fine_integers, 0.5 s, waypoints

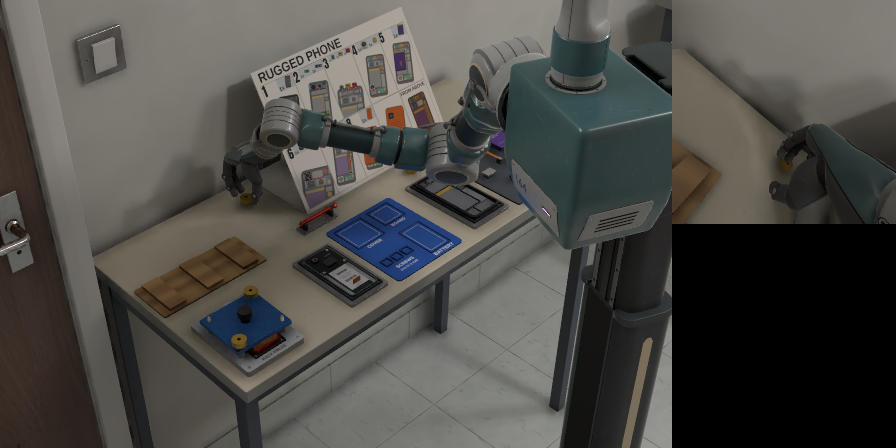R 396 -578 56, -2 0 -100, 46 -89 0, 34, tips 15 22 124, 24 71 126, 6 72 125, -10 41 66, -21 39 59. Base. Camera 743 1048 1205, -25 -76 -60, -94 33 -2
39629,-57831,5573,-30520,-7426,272,3450,1470,2199,12428,2390,7148,12557,648,7150,12531,-1007,4059,6602,-2131,3911,5947,0,0,0

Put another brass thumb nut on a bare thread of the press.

38386,-62581,4546,-30967,-5501,289,3392,1460,2269,12400,2409,7132,12558,648,7186,12475,-1010,4060,6618,-2098,3914,5949,-17,-13,-5
